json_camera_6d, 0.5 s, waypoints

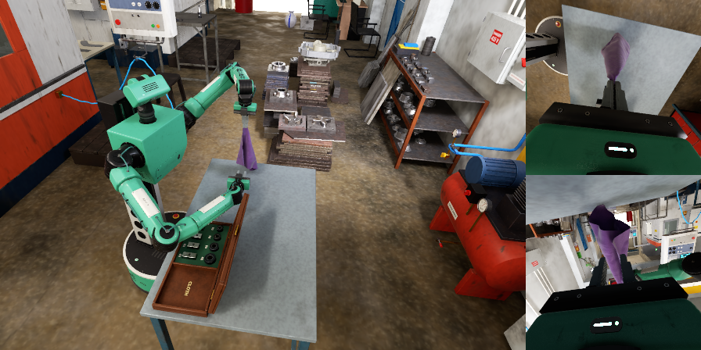R -113 -8 1613, 10 -51 86, -99 -9 6, 26. L -93 -262 1587, -4 78 62, 99 11 -8, 2. Base. Camera 1899, 4 -79 -62
{"right": {"position": [-0.113, -0.008, 1.613], "rotation": [-0.045, 0.857, 0.514, -0.994, -0.088, 0.061], "gripper": 0.026}, "left": {"position": [-0.093, -0.262, 1.587], "rotation": [0.135, -0.609, 0.782, 0.990, 0.114, -0.082], "gripper": 0.002}, "base": [0.000, 0.000, 0.000]}

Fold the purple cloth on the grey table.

{"right": {"position": [-0.113, -0.008, 1.613], "rotation": [-0.045, 0.857, 0.514, -0.994, -0.088, 0.061], "gripper": 0.026}, "left": {"position": [-0.093, -0.262, 1.587], "rotation": [0.134, -0.609, 0.781, 0.990, 0.113, -0.081], "gripper": 0.000}, "base": [0.000, 0.000, 0.000]}
